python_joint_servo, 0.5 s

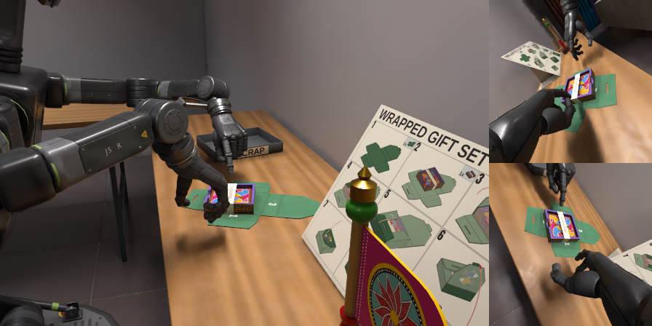R joints 105 89 -82 120 91 -70 7, 432 -369 820, -16 -7 -98, 89 41 -17, 26, tips 61 56 104, 18 118 114, 3 75 122, -12 52 105, -21 40 79. L joints 95 15 -76 75 101 -57 -33, 573 -92 806, 2 -17 -98, -8 98 -17, 0, tips 33 -78 95, 29 -110 122, 6 -40 64, -10 -38 58, -22 -37 55. Torso joints 128. Base. Camera 299 -1102 1211, 28 89 -35, 95 -31 -2
right.servo_j([1.838, 1.554, -1.439, 2.102, 1.582, -1.227, 0.129])
right.gripper.move(0.026)
right.move_thumb(0.061, 0.056, 0.104)
right.move_index(0.018, 0.118, 0.114)
right.move_middle(0.003, 0.075, 0.122)
right.move_ring(-0.012, 0.052, 0.105)
right.move_little(-0.021, 0.040, 0.079)
left.servo_j([1.658, 0.267, -1.328, 1.316, 1.770, -0.993, -0.572])
left.gripper.move(0.000)
left.move_thumb(0.033, -0.078, 0.095)
left.move_index(0.029, -0.110, 0.122)
left.move_middle(0.006, -0.040, 0.064)
left.move_ring(-0.010, -0.038, 0.058)
left.move_little(-0.022, -0.037, 0.055)
torso.move(0.128)
base.move(0.000, 0.000, 0.000)

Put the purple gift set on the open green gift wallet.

right.gripper.move(0.019)
right.move_thumb(0.058, 0.098, 0.080)
right.move_index(0.028, 0.134, 0.106)
right.move_middle(0.004, 0.121, 0.124)
right.move_ring(-0.016, 0.130, 0.110)
right.move_little(-0.040, 0.116, 0.092)
left.move_index(0.029, -0.109, 0.122)
left.move_middle(0.006, -0.040, 0.065)
left.move_little(-0.022, -0.038, 0.055)
